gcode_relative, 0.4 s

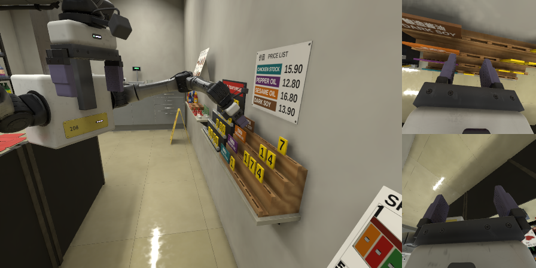R 518 -294 421, 0 0 -100, 0 -100 0, 94. L 709 272 241, 56 35 -75, 53 -85 0, 50. Base. Camera 849 -563 454, -35 88 -31, 93 38 2

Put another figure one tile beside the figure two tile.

T2 G91 G1 X46.2 Y-74.8 Z-19.6
